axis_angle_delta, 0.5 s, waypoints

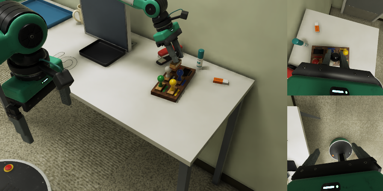R 577 36 337, 0 0 -100, 0 -100 0, 110. L 641 633 140, 50 -8 -86, -14 -99 1, 26. Camera 952 -249 774, -35 66 -67, 89 45 -1

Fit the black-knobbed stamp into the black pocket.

right position: 0.0 0.0 0.0
left position: 2.1 8.1 -5.5; rotation: 0.01 0.03 1.00 6.6; gripper: 0.0
